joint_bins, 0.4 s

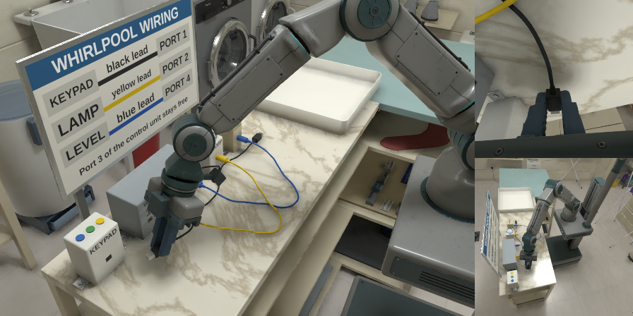R joints -23 44 21 87 -1 30 -35, 551 436 55, 14 40 -91, -95 33 0, 16. Torso joints 484. Base. Camera 173 844 665, 37 -71 -60, -89 -46 0

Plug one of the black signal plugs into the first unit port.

97 114 89 144 132 111 191 1 128 128 128 128
